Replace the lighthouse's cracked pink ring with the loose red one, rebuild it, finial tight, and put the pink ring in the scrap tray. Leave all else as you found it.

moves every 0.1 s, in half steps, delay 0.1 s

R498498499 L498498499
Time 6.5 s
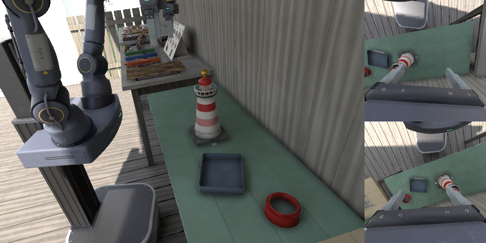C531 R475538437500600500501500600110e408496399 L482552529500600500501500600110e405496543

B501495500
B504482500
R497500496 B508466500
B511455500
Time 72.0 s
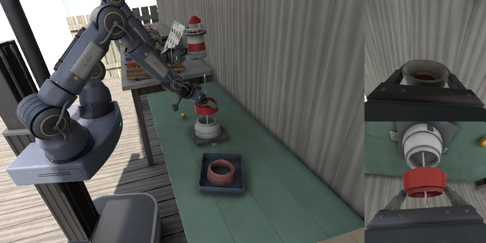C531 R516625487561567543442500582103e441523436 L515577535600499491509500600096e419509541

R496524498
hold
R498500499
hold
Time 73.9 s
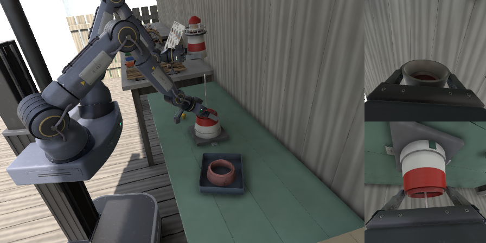C531 R517638487561567543442500582110e447532440 L515577535600499491509500600096e419509541

R485488490 L499496484500502500500
R471478478 L501494467500504500500
R451464464 L502492445500508500500
R439454453500498500500 L504492428500512500500
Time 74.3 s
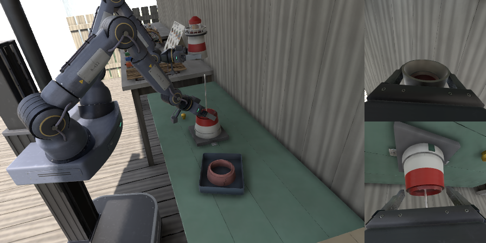C531 R513635484561567543442500582110e445529439 L516577531599499489511500599096e419508540

R435438446501496498500 L505494411500516500500
R440428442503494499500 L506494397500518500500
R448422444503492499500 L507492395501518498500
R453414442502490496500 L507492394501520498500
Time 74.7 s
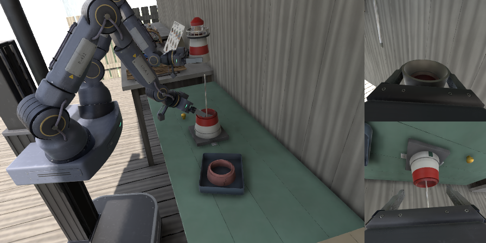C531 R500622473560566546440499580110e438515429 L517576512598499478522500598096e422508538

R457414444502488496500 L505494395500518500500
R459414445502488496500 L503496398500518500500
R459412445502488496500 L505512408500516500500
R457410444502488496500 L504534426500514500500
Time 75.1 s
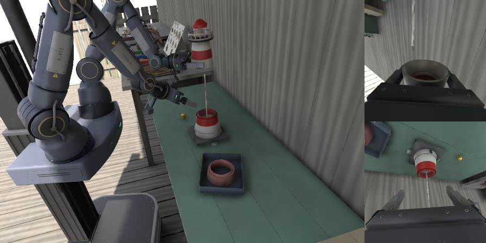C531 R491605462558564551434500575110e429501409 L518576491594499465535500594096e427509534

R459418448502488496500 L501560458
R462422451503490499500 L499580484
R470438462503492499500 L498588499
R481456472501494498500 L497588501
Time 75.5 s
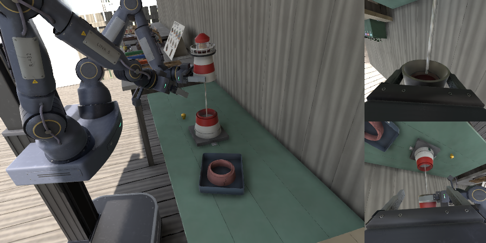C531 R483588452554562557428500569110e414495383 L519590483592499461539500592096e440518533

R489478486 L497580501
L499570502
L498552499
L498534499
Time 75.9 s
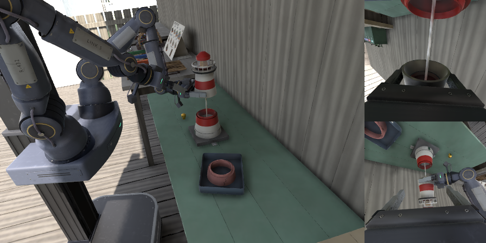C531 R481584449554561558427500568110e409496373 L519606483592499461539500592096e452533535

L498516499
L498504499
hold
hold
hold
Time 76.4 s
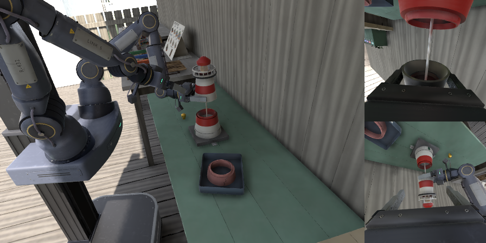C531 R481584449554561558427500568110e409496373 L519610483592500461539500592096e455538535

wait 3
R497498501 L497498501
hold
hold
L497498501
hold
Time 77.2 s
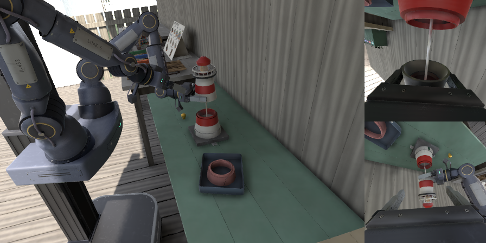C531 R481584449554561558427500568110e409496373 L519610484592499461539500592096e455538535

hold
L498498499
L500500500
L500504500
L498504499
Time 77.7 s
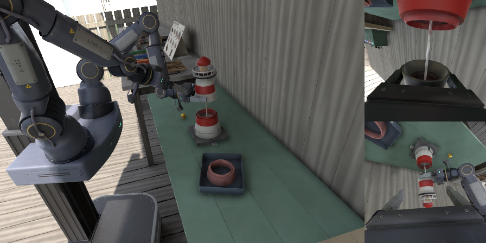C531 R481584449554561558427500568110e409496373 L519611484592499461539500592096e455538535

L498504499
L498502499
L498502499
hold
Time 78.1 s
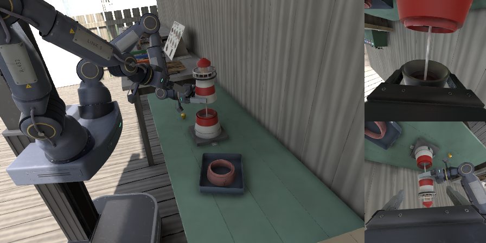C531 R481584449554561558427500568110e409496373 L519612484592500461539500592096e456540535

L498498499
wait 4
L498506499
L498514499
L498522499
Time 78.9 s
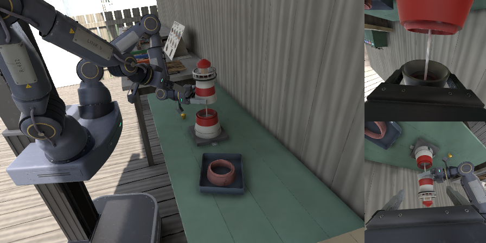C531 R481584449554561558427500568110e409496373 L519613484592500461539500592096e456541535

L498526499
L498530499
L498532499
L497534501
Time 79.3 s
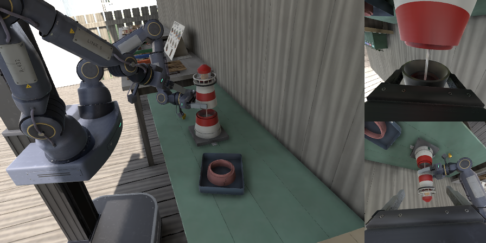C531 R481584449554561558427500568110e409496373 L519620484592499461539500592096e459546535

L497532501
L498532499
L498530499
L498526499
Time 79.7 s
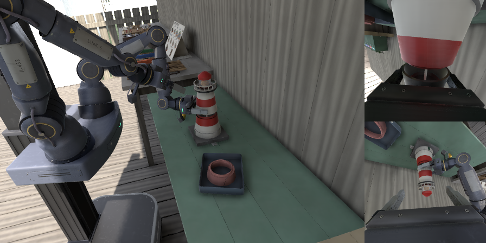C531 R481584449554561558427500568110e409496373 L519627484592499461539500592096e461554535

L498518499
L498514499
L498512499500500500514
L498508499
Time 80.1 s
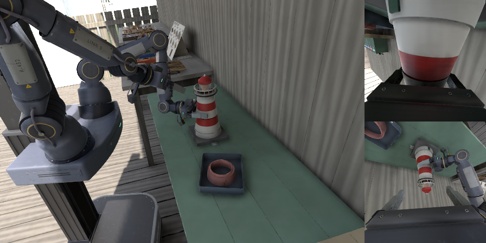C531 R481584449554561558427500568110e409496373 L519631484592499461539500592096e462558535

hold
hold
hold
hold
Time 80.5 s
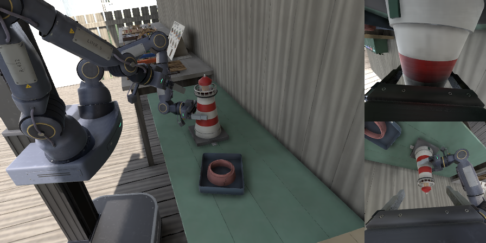C531 R481584449554561558427500568110e409496373 L519632484592499461539500592110e463560535

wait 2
L480498508
L458496517
L430496527e488496523
L415496535500500500496e483500529
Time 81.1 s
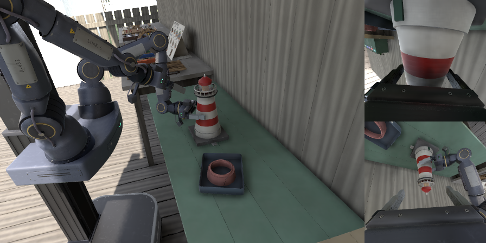C531 R481584449554561558427500568110e409496373 L516632485592500461539500592110e462559536

R497500501 L417500543502496510500e478486529
L429502547505492521491
L450504544508490529500
L472508542509488534495
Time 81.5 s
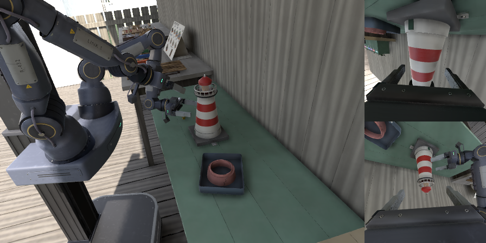C531 R481584450554561558427500568110e409496373 L499632494593507464536501593101e457556542

L482508540510488537500
L483506538510488537495
L481508537509486536500
L480508539509486536494
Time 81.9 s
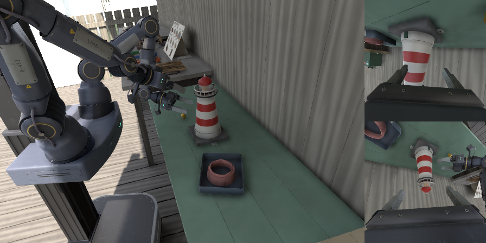C531 R481584449554561558427500568110e409496373 L494634503590533473528502596091e452541542

L480508539509488539500
L479508536509488539495
L480512535509490539500
L483514534509492539494
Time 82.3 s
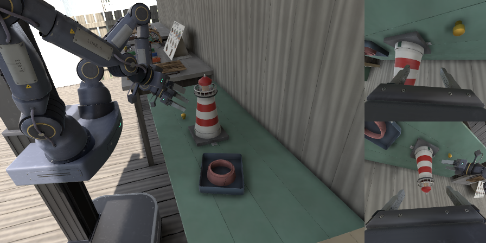C531 R481584449554561558427500568110e409496373 L491636511580557484518502598080e445526538

L485514533509494539500
L485516528507494539495
L488518528506496541500
L489520526506498541494
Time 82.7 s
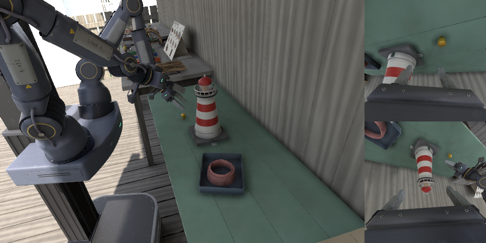C531 R481584449554561558427500568110e409496373 L488639518562578492513500599069e439517532

L491520522507498539500
L492522520504500540494
L491522522504500540500
L490520524504500540495
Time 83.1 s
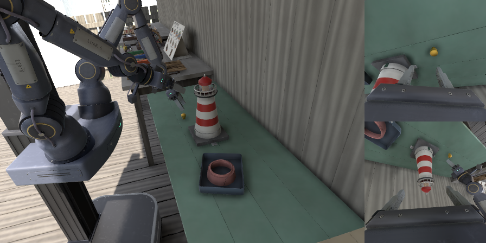C531 R481584449554561558427500568110e409496373 L486644523537593496512500599057e440515529

L490520520505500539500
L490518520504500536500
L493512514503500529500
L493506510503500520500
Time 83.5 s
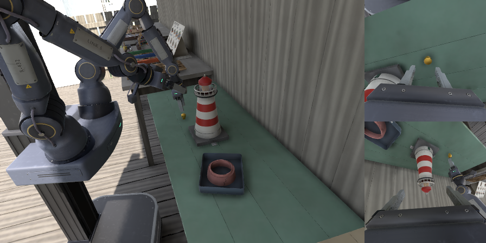C531 R481584449554561558427500568110e409496373 L485648527510599499511500599052e445519527

L495502504502500510500
L497502501500500504497
L498500499500500500497
L498498499500500500497
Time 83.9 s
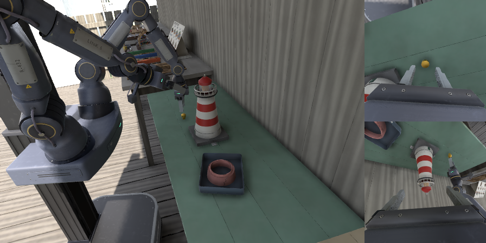C531 R481584449554561558427500568110e409496373 L484650529500600500511500599052e447522527

hold
hold
hold
L500516500500500500496
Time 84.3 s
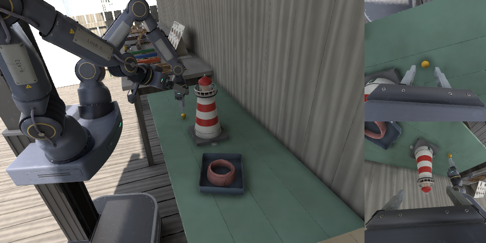C531 R481584449554561558427500568110e409496373 L484650529500600500511500599049e447521527

L500534500501500498491
L500546500
L500548500500500500496
L498546499
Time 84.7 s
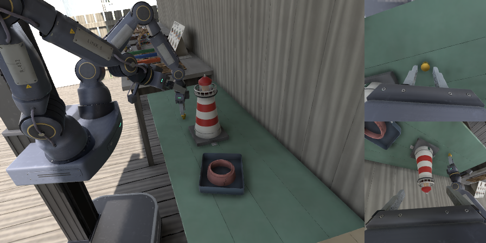C531 R481584449554561558427500568110e409496373 L484657529501600500511500599036e451526527

L498538499
L498522499
hold
hold
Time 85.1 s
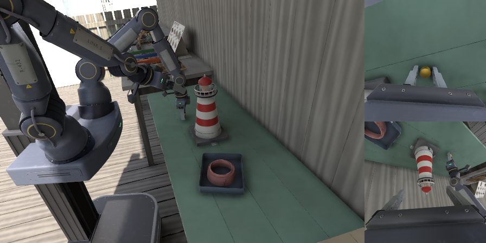C531 R481584449554561558427500568110e409496373 L485664529500600500511500599036e455532527

L498498499500500500464
hold
L498498499
hold
hold
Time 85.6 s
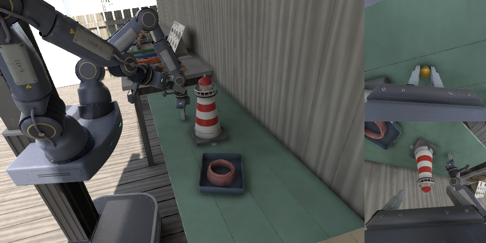C531 R481584449554561558427500568110e409496373 L484664529500600500511500599025e455532527

hold
L498480499
L500460500
L501432498
L500412496501494498500
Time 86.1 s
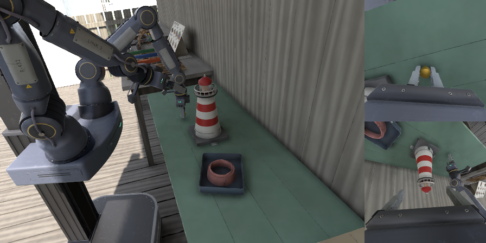C531 R481584449554561558427500568110e409496373 L484660529500600500511500599025e453529527

L500398496500466500500
L499392497500434500500
L499392497500420500500
L500392496500416500500
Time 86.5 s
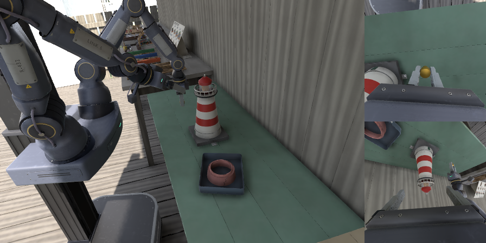C531 R481584449554561558427500568110e409496373 L485640528501600500487500599025e443515523

L500392496499416502500
L502392496500416500500
L501392498500416500500
L500392496500416500500
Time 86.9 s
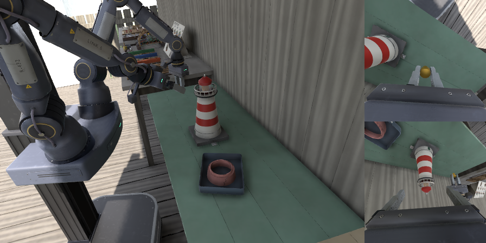C531 R481584449554561558427500568110e409496373 L485617528501600500432500574025e430503516

L505394491500416500500
L510394485500414500500
L520404470500416500500
L531412453500414500500
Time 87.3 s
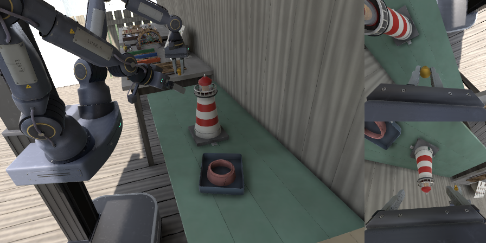C531 R481584449554561558427500568110e409496373 L486595526501600500402500522025e419497512

L543434434500416500500
L553452424500414500500
L558474417500416500500
L560488414498416499500
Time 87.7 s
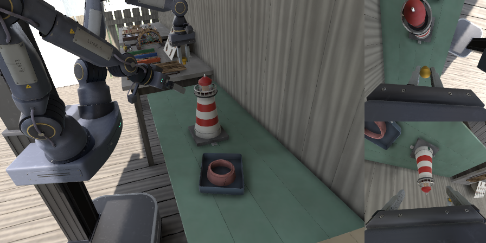C531 R481584449554561558427500568110e409496373 L495580513500600501408500460025e421497502

L562496410499414497500
L561500412499414497500
L553504424500414500500
L543508439500420500500
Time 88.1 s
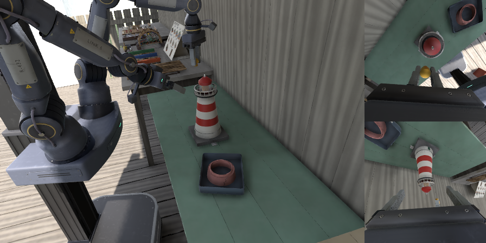C531 R481584449554561558427500568110e409496373 L508579495500600500448501415025e431502487

L526516462498448499500
L511522483499478497500
L501516498
L498508499
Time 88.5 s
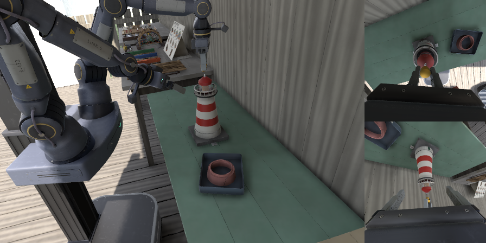C531 R481584449554561558427500568110e409496373 L514582486500600500484500401025e437508479

hold
hold
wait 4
L499504502
L499510502
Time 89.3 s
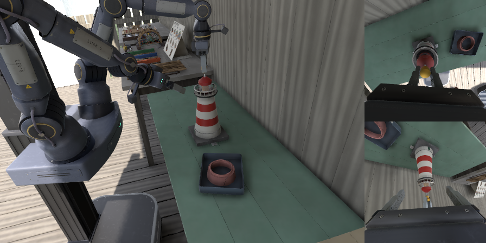C531 R481584449554561558427500568110e409496373 L514583486501600500484500401025e437508479

L499512502
L497510501
L497510501
L497510501500508500500
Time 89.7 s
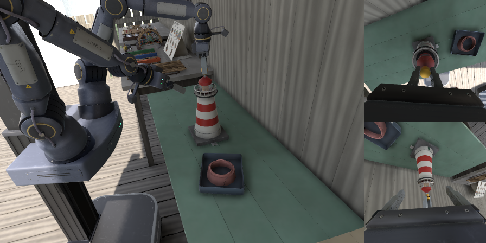C531 R481584449554561558427500568110e409496373 L515586486501600500484500401025e438509479

L497506501500546500500
L497500501500586500500
L499500502502608501500
L499500502502610501500
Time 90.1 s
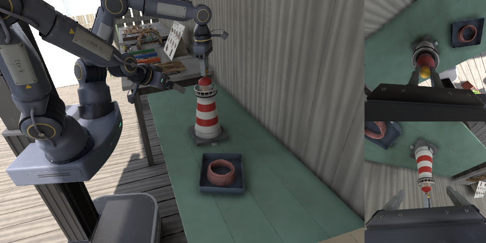C531 R481584449554561558427500568110e409496373 L515587486501600500453500412025e438508481

L499500502500612500500
L499500502500612500500
L499500502500610500500
L499500502500612500500
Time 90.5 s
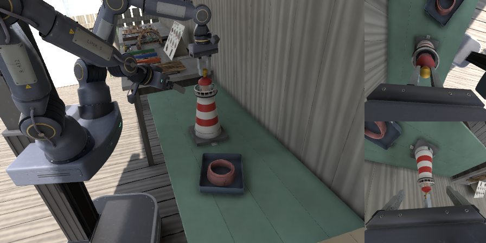C531 R481584449554561558427500568110e409496373 L514587486500600500404500472025e439507488

L499500502500612500500
L501500503500612500500
L501500503500612500500
L501500503500612500500
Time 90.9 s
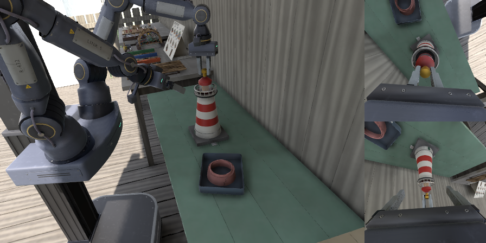C531 R481584449554561558427500568110e409496373 L514587486500600500413500549025e439507494

L501500503500612500500
L502500501501614498500
L502500501501614498500
L502500501501614498500
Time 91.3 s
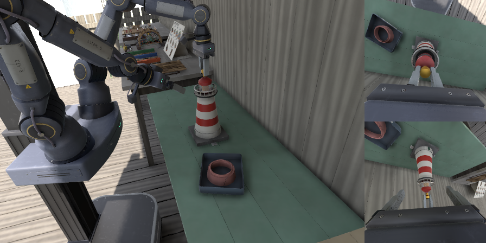C531 R481584449554561558427500568110e409496373 L514587486500600500475500597025e440508500

L502500501501612498500
L502500501501612498500
L502500501501610498500
L502500501501612498500
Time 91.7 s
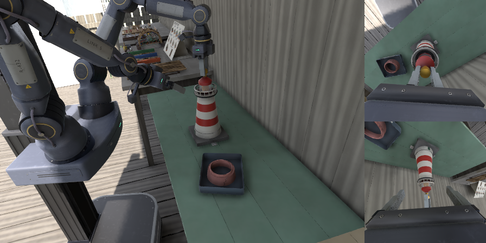C531 R481584449554561558427500568110e409496373 L514587486500600500554500584025e441509506

L503500499501610498500
L501500498501610498500
L501500498501610498500
L501500498501614498500
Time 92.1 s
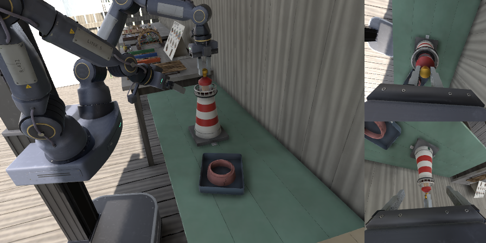C531 R481584449554561558427500568110e409496373 L514587486500600500598500521025e442510510

L501500498501614498500
L501500498500610500500
L500500500500614500500
L498500499500612500500
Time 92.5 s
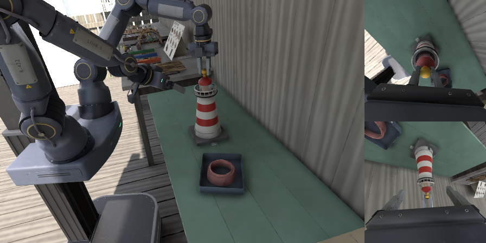C531 R481584449554561558427500568110e409496373 L515587486500600500582500443025e443512515

L498500499500612500500
L498500499500612500500
L498500499500612500500
L498500499500604500500
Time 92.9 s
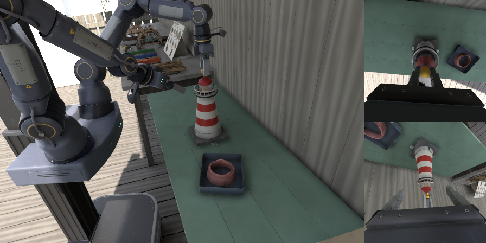C531 R481584449554561558427500568110e409496373 L515587486500600500515500401025e444515519

L499500502500568500500
L499500502500526500500
hold
hold
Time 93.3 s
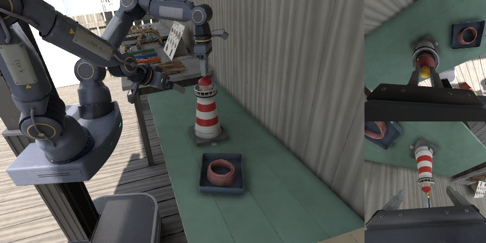C531 R481584449554561558427500568110e409496373 L515587486500600500466500406025e445517521

L499500502500500500510
L499500502500500500509
hold
hold
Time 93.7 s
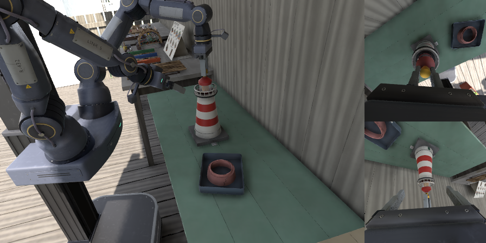C531 R481584449554561558427500568110e409496373 L515587486500600500465500406026e445517521

L498500499500498500500
hold
L496498498500492500500
L497498501500454500500
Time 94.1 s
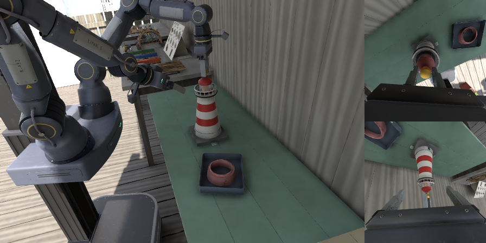C531 R481584449554561558427500568110e409496373 L515588486500600500466500406034e445517521

L497498501500412500500
L498498499500392500500
L498498499501386498500
L498498499501384498500
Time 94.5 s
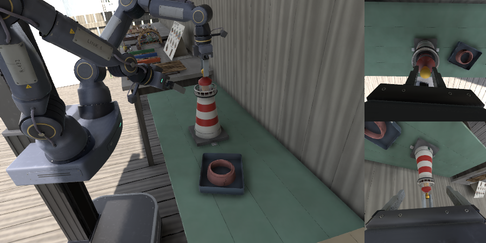C531 R481584449554561558427500568110e409496373 L515588486500600500527500404034e445515518

L497498501498384499500
L497500501498384499500
L498500499500384500500
L498498499500388500500
